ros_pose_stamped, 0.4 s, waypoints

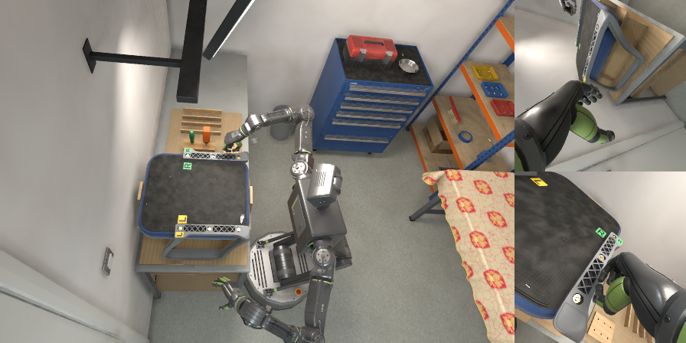R 364 -412 1076, 2 10 -100, 100 0 2, 0, tips 18 36 107, 19 54 108, 6 43 74, -10 40 66, -22 39 59. L 488 304 1104, 58 0 -81, 2 100 1, 73, tips 15 -3 125, 21 -91 126, 4 -91 125, -13 -91 122, -27 -92 108. Base. Camera 567 560 2486, -19 -50 -84, -98 15 13
right_pose: {position: {x: 0.3635, y: -0.4115, z: 1.0757}, orientation: {x: -0.707, y: -0.705, z: -0.040, w: 0.027}}
right_gripper: {position: 0.0000}
right_thumb: {thumb_x: 0.0176, thumb_y: 0.0359, thumb_z: 0.1068}
right_index: {index_x: 0.0192, index_y: 0.0541, index_z: 0.1083}
right_middle: {middle_x: 0.0062, middle_y: 0.0433, middle_z: 0.0744}
right_ring: {ring_x: -0.0099, ring_y: 0.0404, ring_z: 0.0662}
right_little: {little_x: -0.0217, little_y: 0.0387, little_z: 0.0591}
left_pose: {position: {x: 0.4878, y: 0.3036, z: 1.1045}, orientation: {x: 0.011, y: 0.952, z: 0.004, w: 0.306}}
left_gripper: {position: 0.0732}
left_thumb: {thumb_x: 0.0146, thumb_y: -0.0026, thumb_z: 0.1245}
left_index: {index_x: 0.0213, index_y: -0.0909, index_z: 0.1255}
left_middle: {middle_x: 0.0039, middle_y: -0.0907, middle_z: 0.1255}
left_ring: {ring_x: -0.0126, ring_y: -0.0913, ring_z: 0.1215}
left_little: {little_x: -0.0273, little_y: -0.0923, little_z: 0.1081}
base: {forward: 0.0000, left: 0.0000, turn_left: 0.000}

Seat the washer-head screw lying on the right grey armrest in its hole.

right_pose: {position: {x: 0.3658, y: -0.3931, z: 1.0553}, orientation: {x: -0.702, y: -0.710, z: -0.046, w: 0.031}}
right_gripper: {position: 0.0002}
right_thumb: {thumb_x: 0.0176, thumb_y: 0.0417, thumb_z: 0.1057}
right_index: {index_x: 0.0190, index_y: 0.0505, index_z: 0.1083}
right_middle: {middle_x: 0.0061, middle_y: 0.0434, middle_z: 0.0745}
right_ring: {ring_x: -0.0099, ring_y: 0.0405, ring_z: 0.0664}
right_little: {little_x: -0.0214, little_y: 0.0390, little_z: 0.0582}
left_pose: {position: {x: 0.4877, y: 0.3035, z: 1.1045}, orientation: {x: 0.011, y: 0.952, z: 0.004, w: 0.306}}
left_gripper: {position: 0.0729}
left_thumb: {thumb_x: 0.0146, thumb_y: -0.0018, thumb_z: 0.1247}
left_index: {index_x: 0.0214, index_y: -0.0909, index_z: 0.1255}
left_middle: {middle_x: 0.0039, middle_y: -0.0909, middle_z: 0.1255}
left_ring: {ring_x: -0.0126, ring_y: -0.0907, ring_z: 0.1214}
left_little: {little_x: -0.0273, little_y: -0.0921, little_z: 0.1079}
base: {forward: 0.0001, left: 0.0000, turn_left: 0.000}
